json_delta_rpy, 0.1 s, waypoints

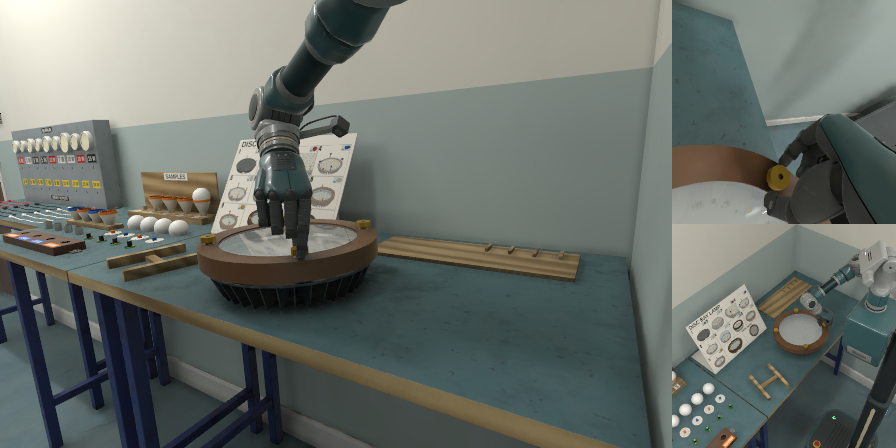R 354 -240 103, 0 0 -100, -74 -67 0, 17, tips 15 25 124, 15 70 126, 6 43 74, -10 40 66, -22 39 60. Base. Camera -85 -577 249, 83 52 -21, 52 -85 -5

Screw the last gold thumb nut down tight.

{"arm": {"position": {"x": 0.8, "y": -0.2, "z": 0.3}, "rotation": {"roll": -0.1, "pitch": -0.1, "yaw": -0.1}, "grip": 0.11, "thumb": {"thumb_x": 0.0, "thumb_y": 4.3, "thumb_z": 0.0}, "index": {"index_x": 0.0, "index_y": -4.9, "index_z": 0.0}, "middle": {"middle_x": -0.2, "middle_y": -0.1, "middle_z": -0.3}, "ring": {"ring_x": -0.1, "ring_y": 0.6, "ring_z": 0.0}, "little": {"little_x": 0.4, "little_y": -0.5, "little_z": -0.5}}, "base": {"forward": 0.1, "left": -0.1, "turn_left": 0.0}}
